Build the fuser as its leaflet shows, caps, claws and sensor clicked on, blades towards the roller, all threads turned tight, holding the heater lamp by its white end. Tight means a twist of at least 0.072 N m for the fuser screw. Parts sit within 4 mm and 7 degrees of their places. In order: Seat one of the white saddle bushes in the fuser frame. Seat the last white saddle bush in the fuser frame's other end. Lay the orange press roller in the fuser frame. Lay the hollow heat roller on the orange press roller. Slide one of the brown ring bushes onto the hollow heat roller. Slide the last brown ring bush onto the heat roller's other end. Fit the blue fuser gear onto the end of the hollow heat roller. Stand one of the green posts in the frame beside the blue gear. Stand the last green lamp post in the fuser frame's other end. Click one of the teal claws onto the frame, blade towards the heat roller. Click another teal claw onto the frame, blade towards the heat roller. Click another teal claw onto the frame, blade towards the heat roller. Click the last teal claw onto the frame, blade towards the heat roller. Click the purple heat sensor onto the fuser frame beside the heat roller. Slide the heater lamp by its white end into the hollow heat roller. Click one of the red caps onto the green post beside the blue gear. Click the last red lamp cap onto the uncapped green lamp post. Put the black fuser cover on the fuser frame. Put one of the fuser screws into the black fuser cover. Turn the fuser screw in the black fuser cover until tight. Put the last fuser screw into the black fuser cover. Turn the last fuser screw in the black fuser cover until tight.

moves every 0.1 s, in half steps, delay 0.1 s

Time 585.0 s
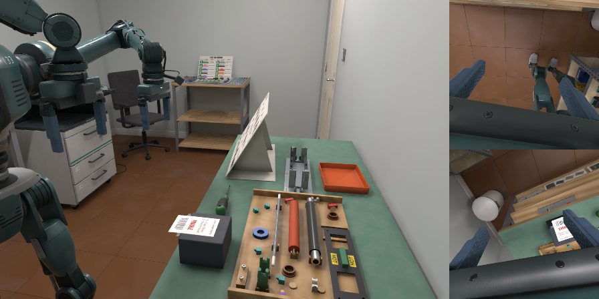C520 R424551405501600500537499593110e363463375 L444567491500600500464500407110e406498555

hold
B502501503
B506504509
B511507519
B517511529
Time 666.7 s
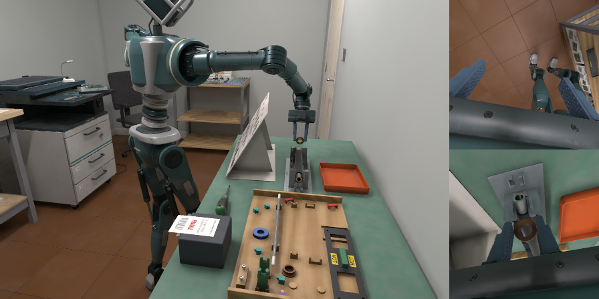C520 R579606564491590458598500478033e542520534 L443567718500600500563500422110e369498714

B516513500
hold
hold
hold
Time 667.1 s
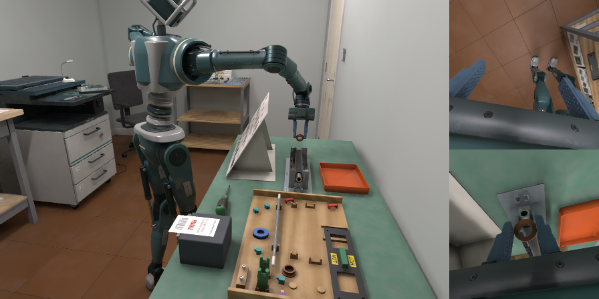C520 R581606572491590458598500478033e544520543 L445567725500600499563500422110e371498724

R500526498e500520498 B501501500
R500550502502500500500e502540500 Le500500500
R498556500e500540502
R498542500e500526504
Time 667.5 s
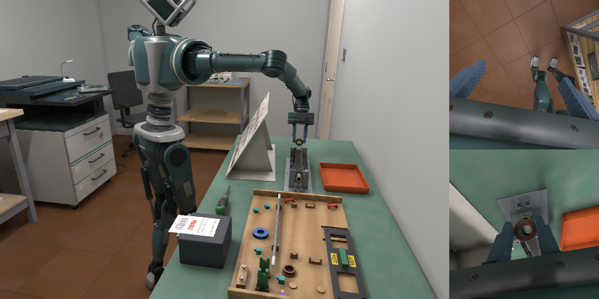C520 R580612571490590458597500478033e544524544 L445567725500600500563500422110e371498724

R500524498
hold
hold
hold
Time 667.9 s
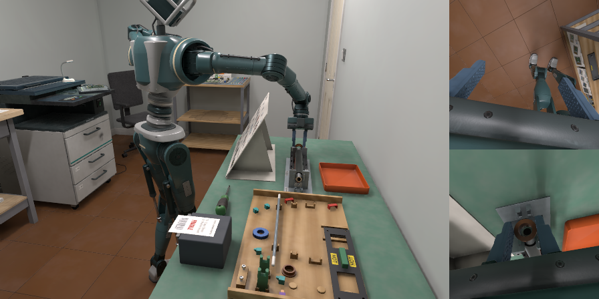C520 R580617571491591459598500478033e544528544 L445567725500600500563500422110e371498724

hold
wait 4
R500502496
R500506492500502500500
R497506488
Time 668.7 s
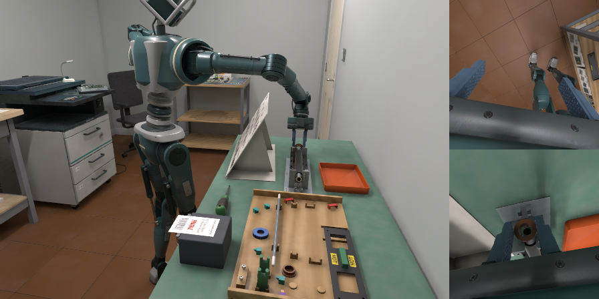C520 R580617571491591459597500478033e544528544 L445567725500600500563500422110e371498724

R497502490
R498504492
R500506496498500500500
R500506494490500501500
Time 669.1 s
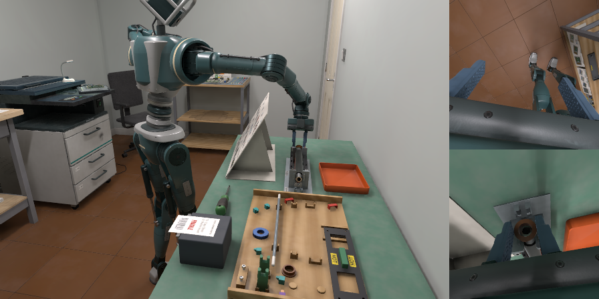C520 R580618569491591459597500477033e544528543 L445567725500600500563500422110e371498724

R500504494482500503500
R498504492474500505500
R498504492472500506500
R500504492474500505500
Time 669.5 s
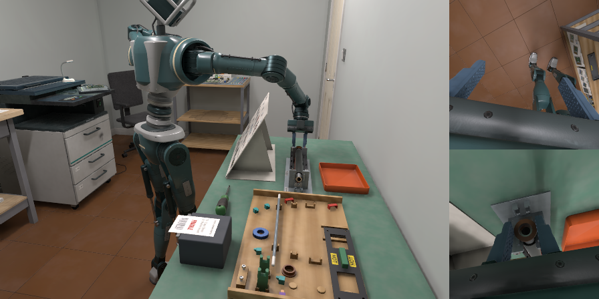C520 R580619568488585449597499477033e545530549 L445567725500600500563500422110e371498724

R500502494480500503500
hold
hold
R500500500500500500500
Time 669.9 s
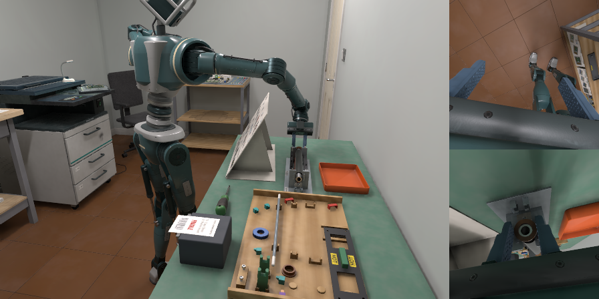C520 R579619567486577437597499477033e546533556 L445567725500600500563500422110e371498724

R500500500
R500500498
R497500490
R495498482
R497498482
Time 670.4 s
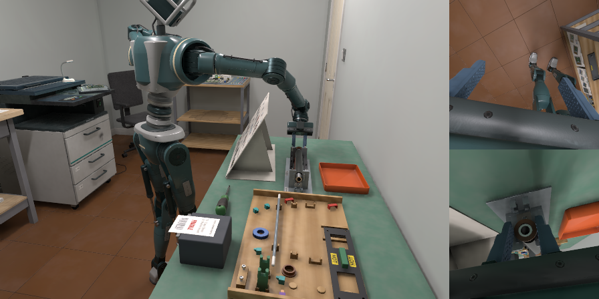C520 R579619566486577437597499477033e546533555 L445567725500600500563500422110e371498724

R497500488
hold
hold
hold
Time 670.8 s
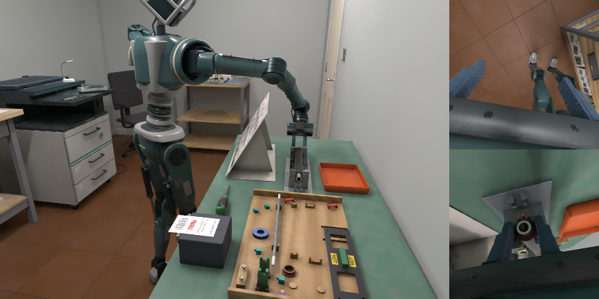C520 R579619563487577437597498477033e546532553 L445567725500600500563500422110e371498724

R500500498500500502510
R500500498500500502508
hold
hold
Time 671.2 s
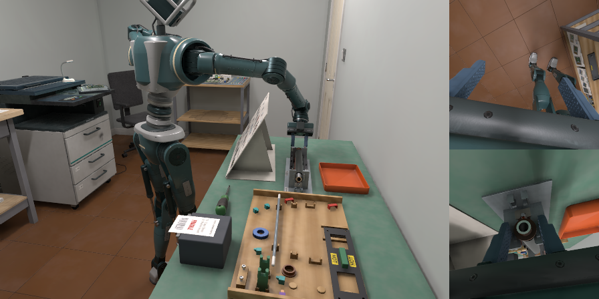C520 R579619563486577438597499477041e546532553 L445567725500600500563500422110e371498724

hold
hold
R500476502
R500450504498500498500
R500438502
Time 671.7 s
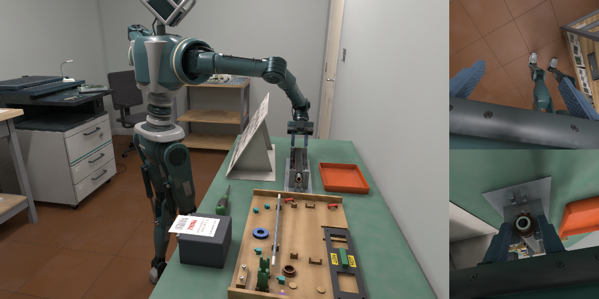C520 R579616563486577437597499477041e546531552 L445567725500600500563500422110e371498724

R498442494
R497454484
R497466480
R497482484
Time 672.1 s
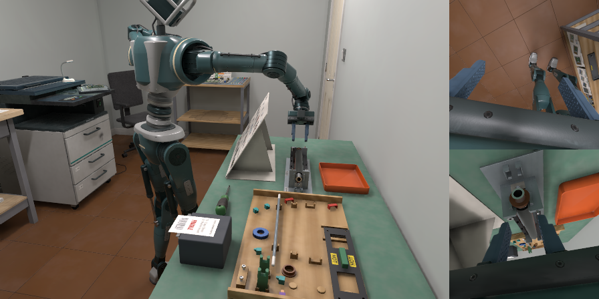C520 R578605562487577437597498477041e545525547 L445567725500600500563500422110e371498724

hold
hold
hold
B498498500
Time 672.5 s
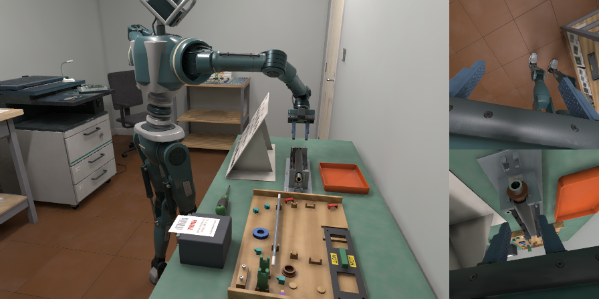C520 R578603560486576437597498477041e544524544 L445567725500600500563500422110e371498724

B493494500
B486488500
B478482500
B471476500
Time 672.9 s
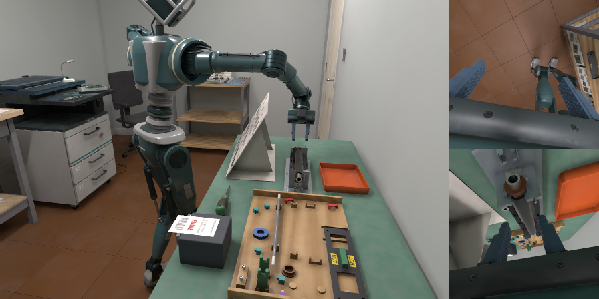C520 R577603556486576437597498477041e544524541 L444567720500600500563500422110e370498720

B465471500
B461468500
B459465500
B457464500
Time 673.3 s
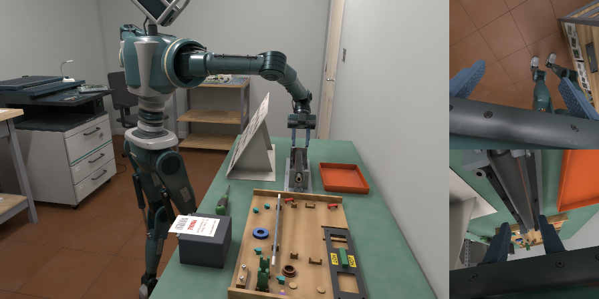C520 R573603536486576437597498477041e540524523 L440567701500600500563500422110e366498703

B456464500
B457465500
B461467500
B465470500
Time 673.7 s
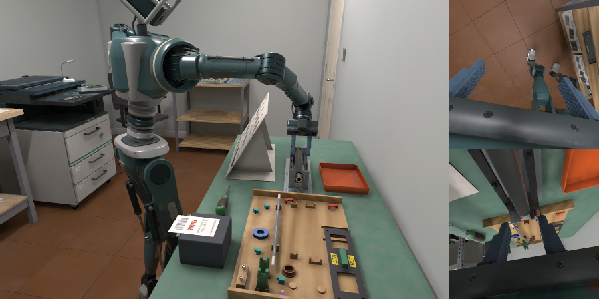C520 R568603513486576437597498477041e535524500 L435567678500600500563500422110e362498679

B470475500
B476480500
B483486500
B490492500
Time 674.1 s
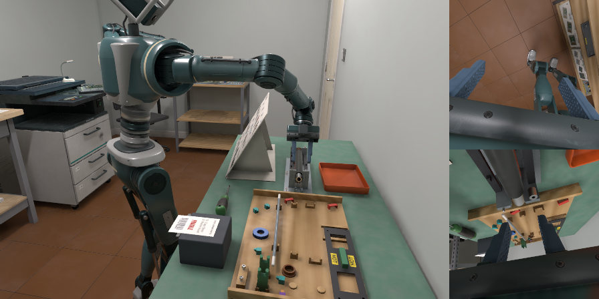C520 R565603498486577437597498477041e532524483 L432567662500600500563500422110e358498663

hold
hold
hold
hold
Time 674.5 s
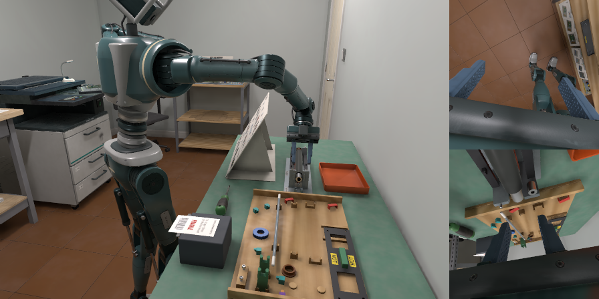C520 R565603496486576437597498477041e531524480 L432567661500600500563500422110e358498660

hold
hold
hold
R493488474500500500495
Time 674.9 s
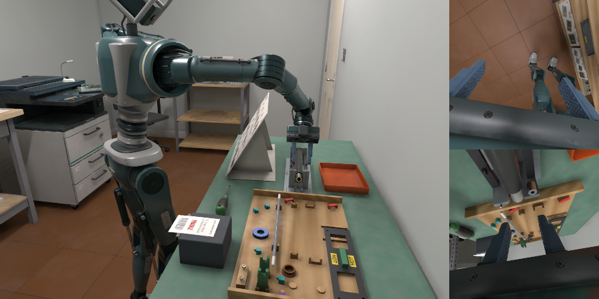C520 R565603496486576437597498477041e531524480 L432567661500600500563500422110e358498660

R485478445498502500500
R480474431
R480478431
R482488431498500502500
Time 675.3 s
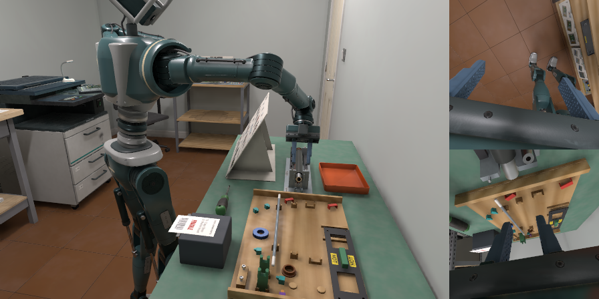C520 R562599485486576437597498476036e528523471 L432567660500600500563500422110e358498660

R480500425496502502500
R475510407
R470514388496502500500
R465518378496502502500
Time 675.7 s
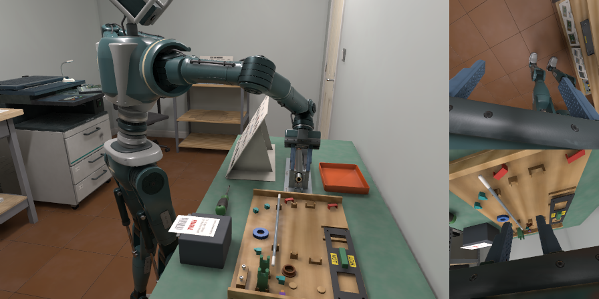C520 R557600467484575435597499475036e520524458 L432567661500600500563500422110e358498660

R465518376496502502500
R465516376496504500500
R465516378496504500500
R465516378496502502500e439500455
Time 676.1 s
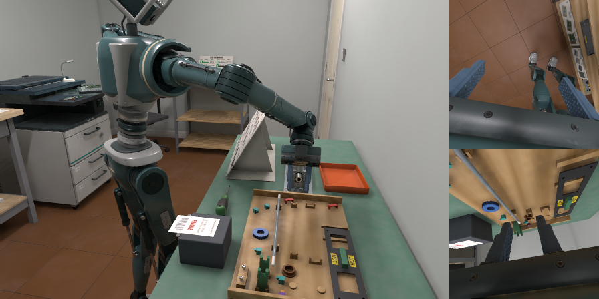C520 R549603441482573434596499473036e506527442 L432567661500600500563500422110e358498660

R467516378496502502500e446496465
R467516382496502500500e452494471
R470516392496502500500e455498477
R477514413e467500484
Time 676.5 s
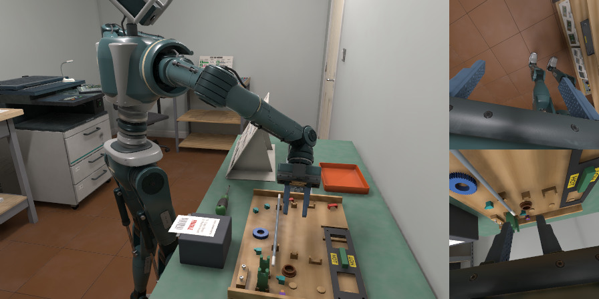C520 R542607416480571432596500471036e494527434 L432567661500600500563500422110e358498660

R482516435
R482528437498500500500
R480538431498502502500e512492505
R482538435498502502500e527488513
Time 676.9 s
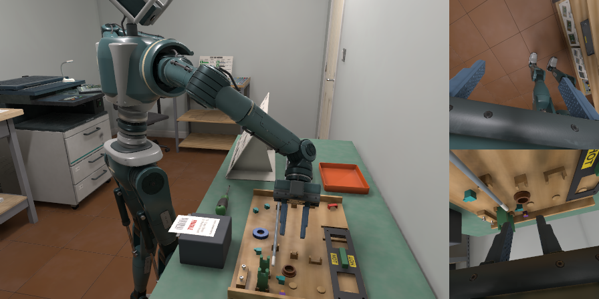C520 R537611400479570431596499471036e489527432 L432567661500600500563500422110e358498660

R485532449e527490513
R492520470e519494509
R497510490e510498505
R502504502500500498500
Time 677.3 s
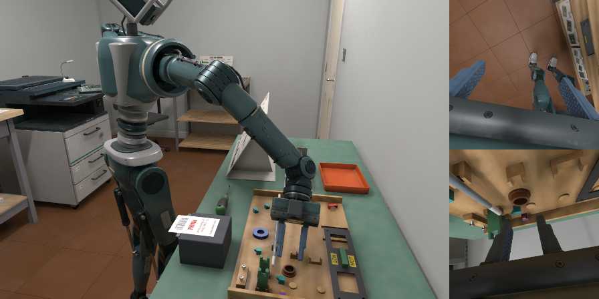C520 R535617391478569431595500470036e494525435 L432567661500600500563500422110e358498660

hold
R500500500
hold
R500502500
R500520500
R500536500
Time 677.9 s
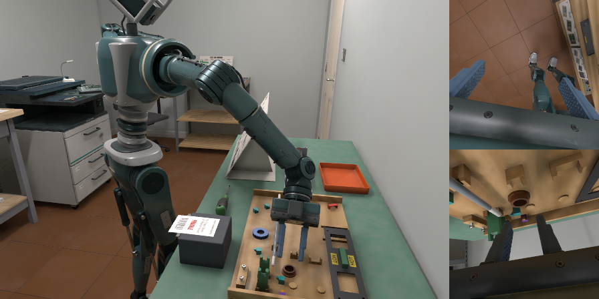C520 R535617391479569431595499470036e495525435 L432567661500600500563500422110e358498660

R500538500
R500528502
hold
R500504500
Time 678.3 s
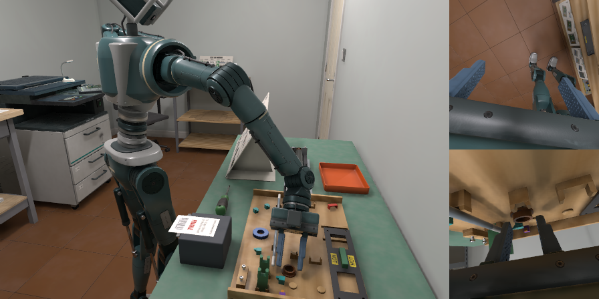C520 R535624391479569431595499470036e502527439 L432567661500600500563500422110e358498660

hold
R500500500500500500464
hold
hold
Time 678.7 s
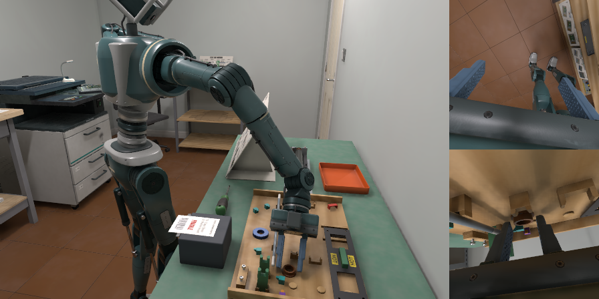C520 R535625391479569431595499470035e502527440 L432567661500600500563500422110e358498660

hold
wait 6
R500502502
R500504502
hold
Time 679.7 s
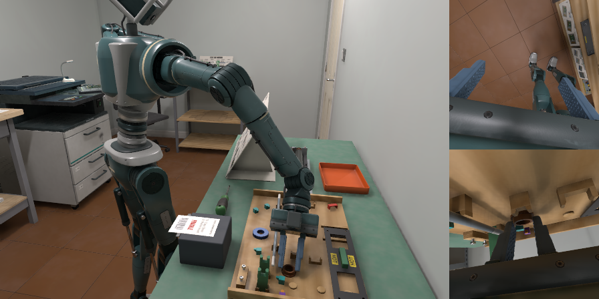C520 R535625392479569431595499470027e502527440 L432567661500600500563500422110e358498660

hold
R500494502 L500496500
R500484502
R500470502502500500500
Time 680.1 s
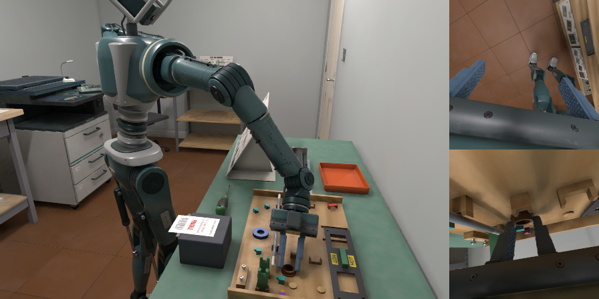C520 R536624392479569431595499470027e502527439 L431567661500600500563500422110e358498660

R502464506506500498500 L500500500
R507472518518502495500
R510486529529506490500
R512494543539508486500
